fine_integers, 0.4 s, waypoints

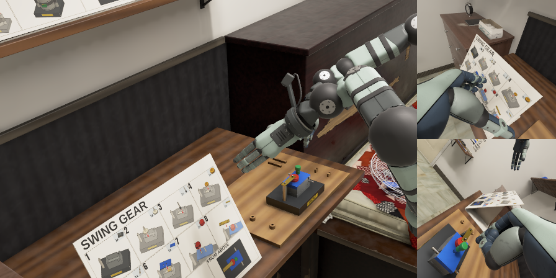R 464 -106 179, 4 28 -96, 9 96 28, 0, tips 18 37 68, 15 37 103, 5 36 63, -8 34 55. L 454 234 343, 65 -37 -66, -30 -93 23, 81, tips 13 10 103, 18 -89 104, 3 -89 105, -11 -90 102. Base. Camera 17 1098 882, 48 -75 -47, -86 -51 -7
46400,-10587,17932,1508,30811,4415,0,1803,3652,6755,1515,3660,10330,489,3624,6252,-841,3417,5522,45388,23441,34256,25817,-2707,10723,8060,1259,1029,10332,1776,-8899,10427,336,-8947,10526,-1057,-9014,10208,0,0,0

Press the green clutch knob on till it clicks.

44676,-13655,22729,4229,29049,1934,0,1805,3704,6736,1415,4060,10530,483,3662,6324,-841,3377,5562,45426,23462,34206,25820,-2696,10718,8060,1259,1026,10332,1776,-8897,10428,336,-8946,10526,-1057,-9014,10208,-17,-7,2
